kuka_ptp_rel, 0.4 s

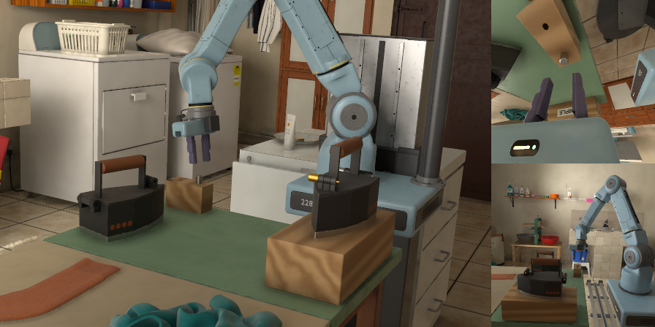R joints 63 26 21 127 -11 39 -130, 341 -251 129, 4 17 -99, -97 23 0, 32. Torso joints 520. Base. Camera 1660 542 467, -87 -45 -22, -47 88 6

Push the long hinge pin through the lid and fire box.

PTP_REL {A1 -0.34, A2 1.19, A3 -0.35, A4 0.06, A5 -0.17, A6 -1.46, A7 0.42}
